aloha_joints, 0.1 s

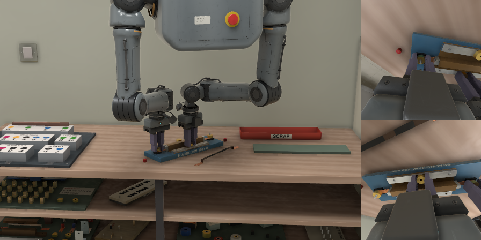R joints 3 2 -29 87 -61 -86 -119, 333 -32 46, 0 0 -100, -47 88 0, 21. L joints -11 5 -34 100 44 -87 15, 308 111 45, 0 0 -100, 41 -91 0, 22. Torso joints 635. Base. Camera -1661 488 713, 94 -23 -27, -24 -97 -1
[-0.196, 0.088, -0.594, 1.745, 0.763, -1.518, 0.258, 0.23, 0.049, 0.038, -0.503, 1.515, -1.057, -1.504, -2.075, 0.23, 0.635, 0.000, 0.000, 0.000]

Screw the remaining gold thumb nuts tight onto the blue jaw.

[-0.217, 0.106, -0.555, 1.770, 0.524, -1.523, -0.018, 0.00, 0.002, 0.038, -0.510, 1.558, -0.833, -1.524, -1.802, 0.00, 0.634, 0.000, 0.000, 0.000]
